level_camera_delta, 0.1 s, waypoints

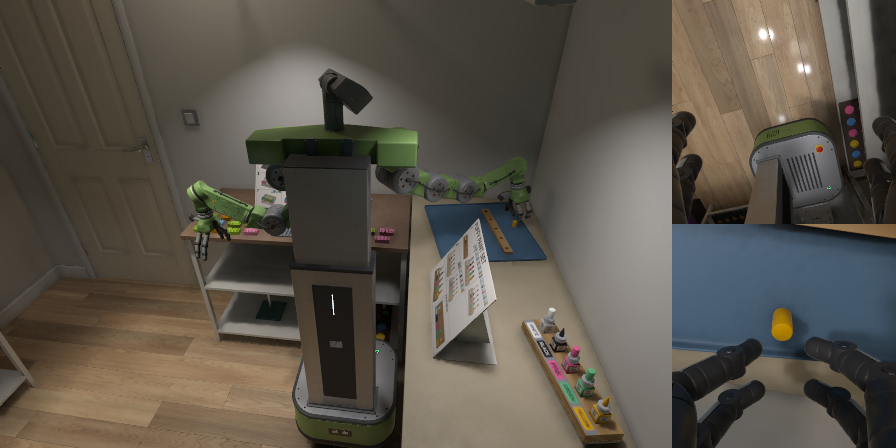R 771 997 1576, 25 97 3, -12 0 99, 31, tips 18 -23 147, 18 23 147, -18 23 147, -18 -23 146. L -558 965 1387, 0 100 0, 45 0 89, 126, tips 18 74 147, 18 -74 147, -18 -74 147, -18 74 147. Base. Camera 1061, -3 54 84, 100 5 0

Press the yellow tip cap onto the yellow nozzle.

R499500500500500500499t500500500i500500500m500500500r500501500 L500500500500500500500 B501500500
